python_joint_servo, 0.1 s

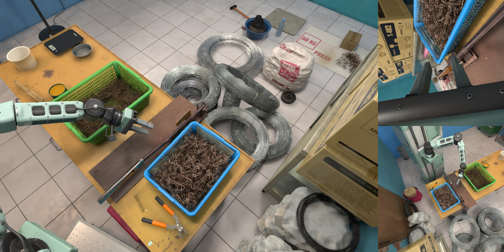R joints -59 79 -65 103 19 25 -19, 773 -146 190, 32 -76 -57, -34 46 -82, 36. Torso joints 763. Camera 432 -508 996, 46 23 -86, 43 -90 -1
arm.servo_j([-1.036, 1.383, -1.133, 1.791, 0.338, 0.438, -0.328])
arm.gripper.move(0.036)
torso.move(0.763)

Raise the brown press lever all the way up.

arm.servo_j([-1.010, 1.414, -1.128, 1.729, 0.407, 0.530, -0.214])
